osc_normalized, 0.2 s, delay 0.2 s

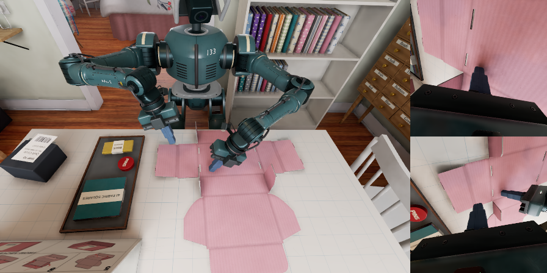R 489 -81 118, 15 30 -94, -9 95 29, 0. L 535 58 16, 3 -48 -88, -4 88 -48, 0. Base. Camera 902 3 584, -67 4 -74, 3 100 3

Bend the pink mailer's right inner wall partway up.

[0.003, -0.185, -0.148, -0.148, -0.005, -0.023, 1.00, 0.000, 0.000, 0.000, 0.000, 0.000, 0.000, 1.00, 0.000, 0.000, 0.000]
